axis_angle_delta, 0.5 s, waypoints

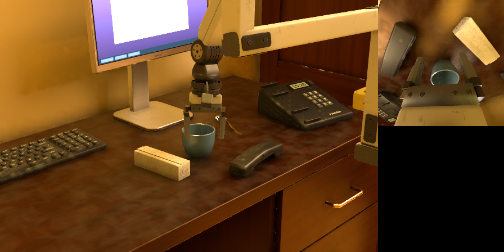R 549 88 840, -7 12 -99, 60 80 6, 68. Camera -350 1005 1352, 67 -65 -36, -70 -72 -1

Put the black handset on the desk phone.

position: -5.7 -6.4 -1.1; rotation: 0.13 0.15 -0.98 33.7
